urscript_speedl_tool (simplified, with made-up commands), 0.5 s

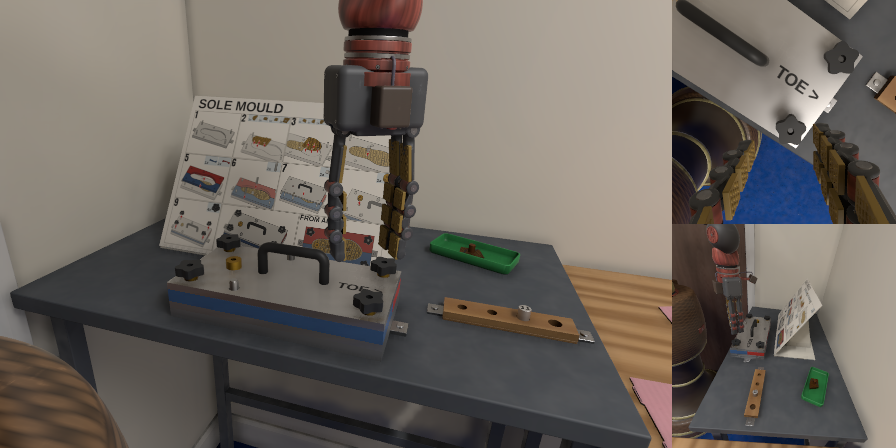R 39 174 422, 0 100 1, 94 -1 34, 53. Camera 320, 1 35 94, 100 -3 0

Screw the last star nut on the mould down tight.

speedl(in_tool([0.032, -0.062, -0.122, 0.00, 0.00, 0.00]), a=5)
rq_move(101)
